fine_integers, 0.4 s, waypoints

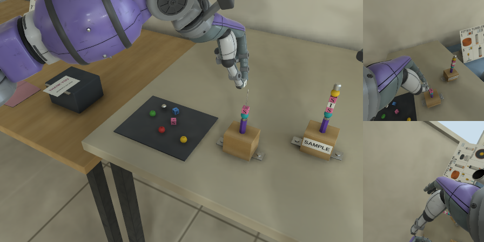R 488 -339 334, 78 61 12, 62 -78 -10, 96, tips 15 -12 123, 21 106 124, 4 106 125, -13 107 122. L 640 -147 175, -10 -37 -92, -98 18 3, 0, tips 15 -36 125, 16 -59 126, 7 -43 68, -10 -41 60. Camera 130 -214 500, 72 26 -64, 32 -95 -3
48781,-33861,33423,-17116,-4993,-18631,9600,1496,-1196,12309,2111,10565,12424,395,10619,12530,-1254,10669,12162,63966,-14737,17509,18015,-21444,3206,30,1521,-3572,12455,1569,-5857,12568,674,-4347,6784,-986,-4094,6002

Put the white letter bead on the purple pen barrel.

48781,-33866,33417,-17120,-4997,-18627,9600,1493,-1193,12310,2113,10562,12425,394,10616,12531,-1256,10666,12164,63710,-15731,17509,18014,-21453,3213,33,1585,-4222,12284,1658,-5218,12384,667,-4338,6761,-984,-4096,5994
